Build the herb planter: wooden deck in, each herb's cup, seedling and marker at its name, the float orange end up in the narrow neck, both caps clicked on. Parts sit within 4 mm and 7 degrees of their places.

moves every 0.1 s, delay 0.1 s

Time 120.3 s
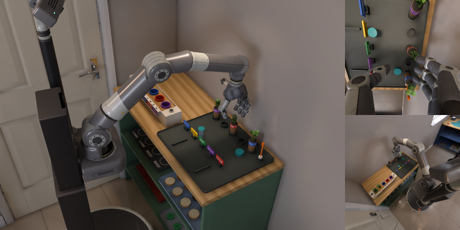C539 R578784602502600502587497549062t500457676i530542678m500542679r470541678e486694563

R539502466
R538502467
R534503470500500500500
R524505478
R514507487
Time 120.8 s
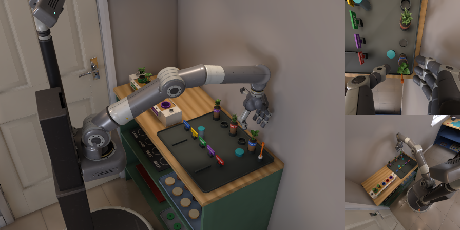C539 R599786583502600502587498549062t500457676i530542678m500542679r470541678e502712558

R506505495
hold
hold
hold
hold
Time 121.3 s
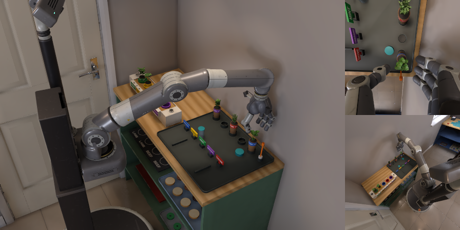C539 R600787582502600502587497549062t500457676i530542678m500542679r470541678e503714558

hold
R500507500
R500515500
R500524500
R500530500
R500533499499500500500
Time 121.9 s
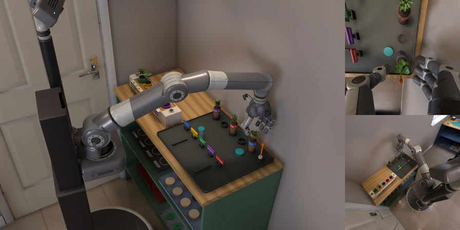C539 R600795582502600502587497549062t500457676i530542678m500542679r470541678e504715558

R501531499e505508495
R501525499e503506495
R500517499
R499509501
hold
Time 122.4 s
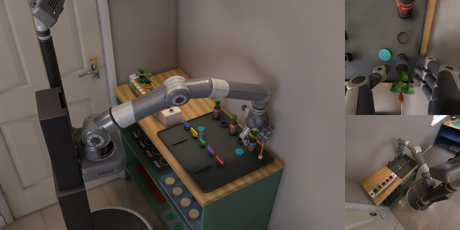C539 R600809582502600501587498549062t500457676i530542678m500542679r470541678e506719557

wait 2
R500500500
Rt500504500i500496500m500495499r500495499
Rt500512500i500488500m500487499r500488499
Rm500488500r500488500
Rt500512500i500488500m500488500r500489500
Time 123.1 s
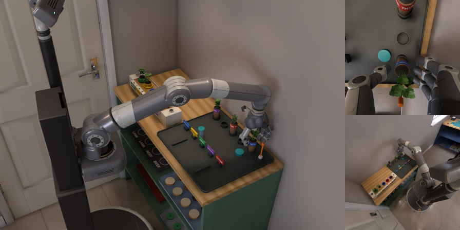C539 R600809582502600501587498549054t500460676i530538678m500537678r470537678e506718557

Rt500502500i500499500m500499500r500499500
Rt500505499i500498500m500498500r500498500
Rt500505498i500498499m500498499r500498499
Rt500506498m500496499
hold
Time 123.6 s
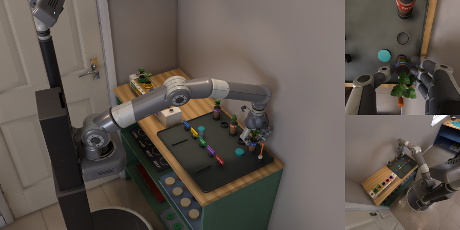C539 R600809582502600501587498549036t500470675i530529678m500529678r470528678e506718557

hold
R500488500t500503500
R500474500500500499500
R500459500
R499450500500500498500i500499500m500495499r500499500
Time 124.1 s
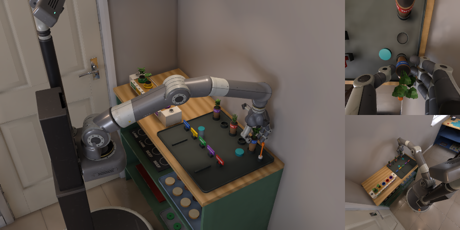C539 R601803582503600501587497549035t500471675i530527677m500529678r470526677e504716557

R498445501501500498500
R495445503501500498500t500504499
R487451510500500498500r500499500
R477460518i500499500
R467475527500500500500
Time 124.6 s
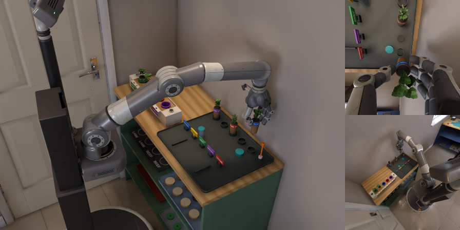C539 R598775584507600502587493549034t500471675i530526677m500529678r470526677e497705558

R461489533
R458499535m500494499
R457502536
R458503535
R458503534
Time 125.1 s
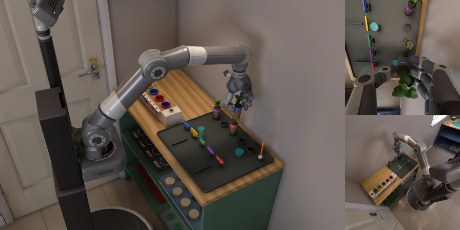C539 R574769603508600502587493549034t500471675i530525677m500529678r470525677e478687562

R458503535500500501500e479486504
R457503535
R458503534500500501500
R458503535
R458503535
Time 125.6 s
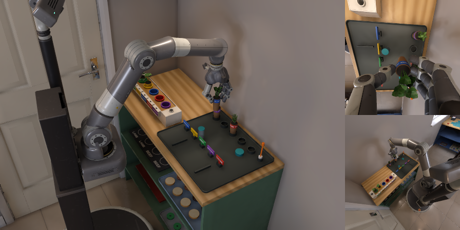C539 R551771622507600501587493549034t500471675i530525677m500529678r470525677e467680566

R458503535500500501500
R458503535
R458503535
R458503535501500501500
R458502535
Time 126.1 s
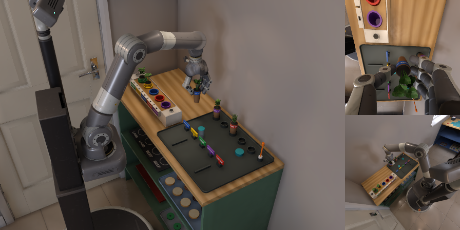C539 R530773640506600501587494549034t500471675i530525677m500529678r470525677e460678570

R458502534
R458503534500500501500
R458504535
R458504535
R458503535500500501500
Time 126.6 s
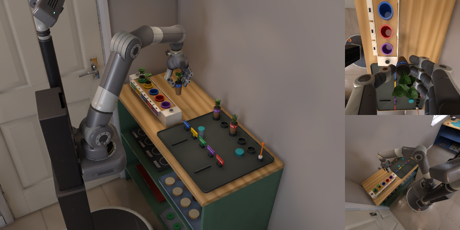C539 R507775660505600502587495549034t500471675i530525677m500529678r470525677e454677577

R458502535
R458503535501500501500
R458505534
R463511530
R470519525
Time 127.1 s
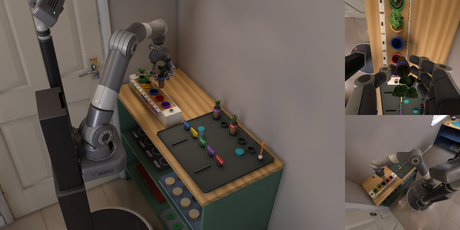C539 R483777679504600502587495549034t500471675i530525677m500529678r470525677e451680587

R482524515
R493522506
R499513500
R501504499
hold
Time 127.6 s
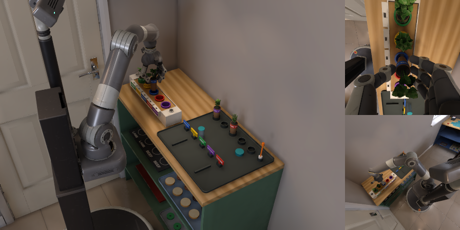C539 R474787686504600502587496549034t500471675i530525677m500529678r470525677e451684594

hold
hold
hold
R500507499
R500515499
R500523499
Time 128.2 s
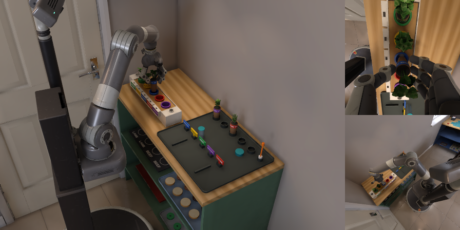C539 R474790686504600502587495549034t500471675i530525677m500529678r470525677e452685595

R499526499e508507507
R499524499
R500519499
R499514499
R499509500
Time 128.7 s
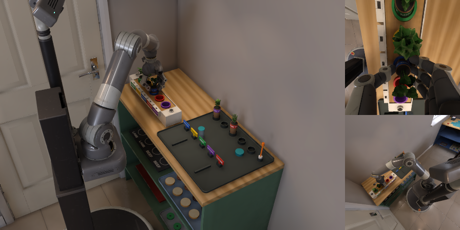C539 R474802686504600502587496549034t500471675i530525677m500529678r470525677e455688598

R500505500
hold
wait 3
Rt500502500m500497499
Rt500499500m500499500
Rt500498500i500502500m500502500r500502500
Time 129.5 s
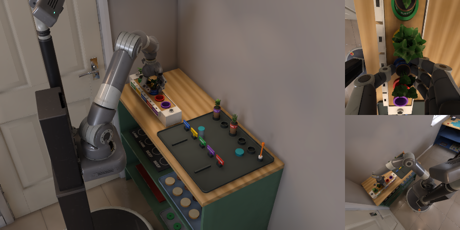C539 R474804686504600502587495549034t500471676i530525677m500529678r470525677e455688598

Rt500497500i500503500m500503500r500503500
Rt500497500i500505500m500505500r500505500
Rt500492500i500509501m500508500r500509501
Rt500488500i500513501m500510500r500513501
hold
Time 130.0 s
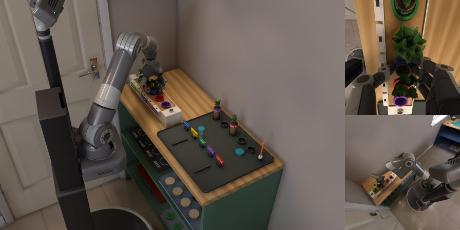C539 R474804686504600502587495549047t500465676i530532677m500536678r470532677e455688598

Rr500507500
Ri500503500
Rr500502500
hold
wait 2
R500489500
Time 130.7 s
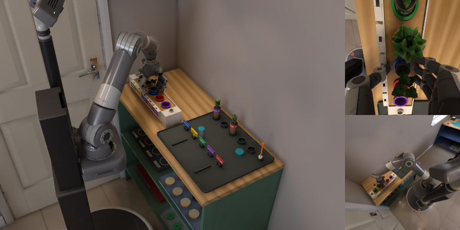C539 R474804686504600502587495549061t500457676i530541678m500541678r470541678e455688598

R500476500
R500463500
R501455499
R505457496
R511465492
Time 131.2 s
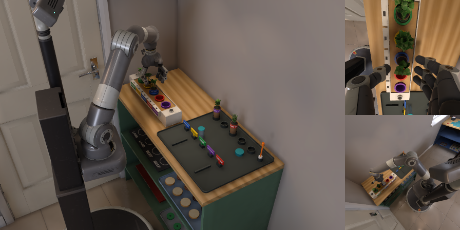C539 R475786686504600503587495549061t500457676i530541678m500541678r470541678e452684594

R523481485
R534494479
R540501474
R542502471
R543503470499500500500
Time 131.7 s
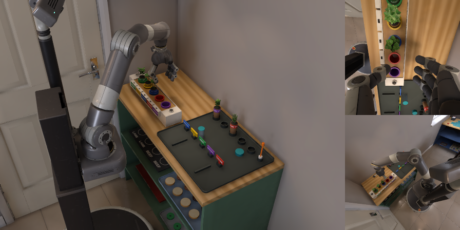C539 R493780673504600502587495549061t500457676i530541678m500541678r470541678e454680585

R543503471
R543503472
R543502471
R543502471
R543502471
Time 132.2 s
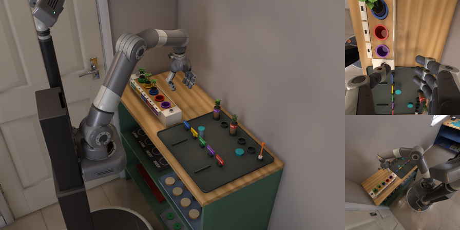C539 R515781659504600502587496549061t500457676i530541678m500541678r470541678e460681580

R543503471
R543503471
R543502471500500501500
R543502472e521510491
R543503471e521511491
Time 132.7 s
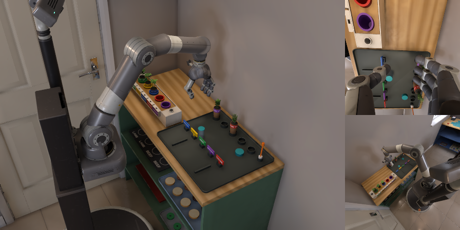C539 R538782643503600502587497549061t500457676i530541678m500541678r470541678e468684575

R543503471e520512492
R542502471e520513493
R542502471e521515494
R543502471e522517495
R543503472e523519495
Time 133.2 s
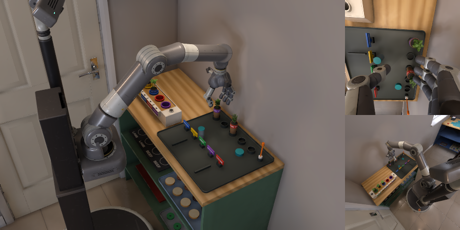C539 R564784625502600502587497549061t500457676i530541678m500541678r470541678e483693570

R541503473499500500500e523520495
R536503475e521520496
R526505483
R515507490
R506505496
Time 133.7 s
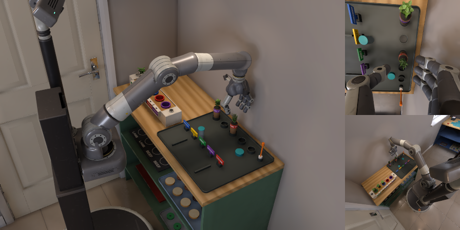C539 R581786614502600501587498549061t500457676i530541678m500541678r470541678e492702569

hold
hold
hold
hold
hold
R500507502
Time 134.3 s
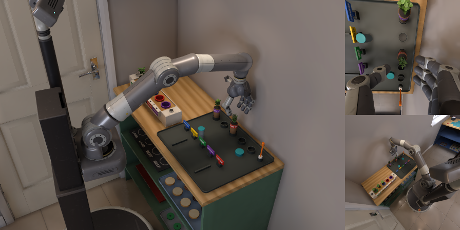C539 R582787614502600501587498549061t500457676i530541678m500541678r470541678e493703568

R500516503501499499500
R500525502
R500530500500500500500
R500532500
R500532500
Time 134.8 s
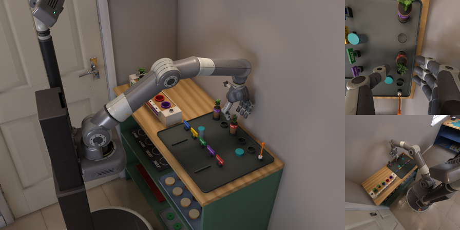C539 R582797614503600501587497550061t500457676i530541678m500541678r470541678e495705569

R500525500
R500518499
R500509500
hold
hold
